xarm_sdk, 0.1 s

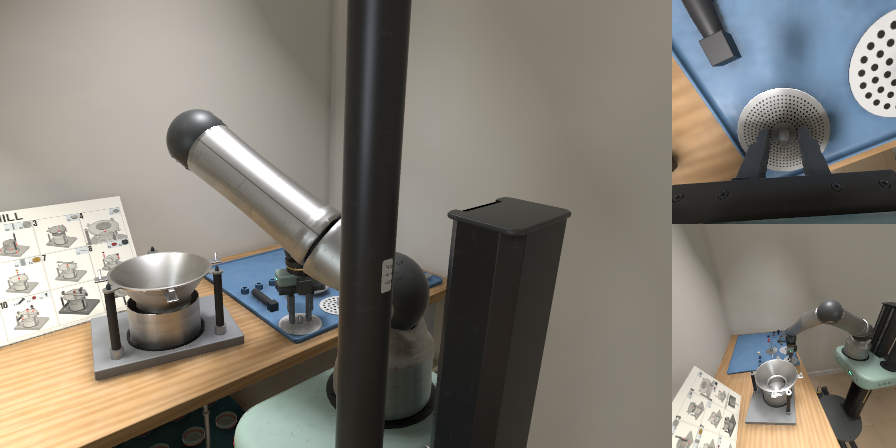R 446 -146 29, 0 0 -100, -35 -93 0, 30. Base. Camera -353 437 567, 72 -63 -29, -65 -76 2
arm.set_servo_cartesian([445.9, -146.0, 29.3, 179.9, 0.1, -20.8])
arm.set_gripper_position(235)
base.move(0.0, 0.0, 0.0)

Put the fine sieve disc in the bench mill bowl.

arm.set_servo_cartesian([445.9, -146.0, 24.3, 179.9, 0.0, -20.8])
base.move(0.0, 0.2, 0.0)
